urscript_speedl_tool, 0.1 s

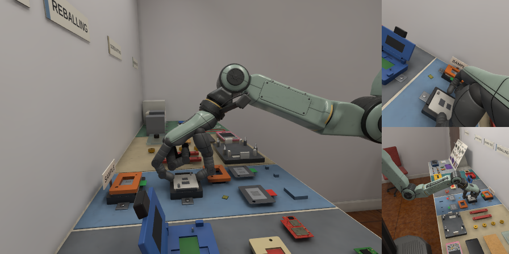R -16 211 427, 1 99 -16, -99 -1 -13, 32, tips 21 22 132, 22 90 131, 8 54 76, -14 52 67. Base. Camera 234, 0 20 98, 100 2 0

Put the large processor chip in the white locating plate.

speedl(in_tool([0.009, 0.004, -0.040, 0.01, 0.00, -0.04]), a=5)
rq_move(185)
set_thumb([0.006, 0.012, -0.025])
set_index([0.008, -0.018, -0.021])
set_middle([0.000, -0.007, 0.049])
set_ring([0.005, -0.008, 0.048])
set_base([0.000, 0.000, 0.00])
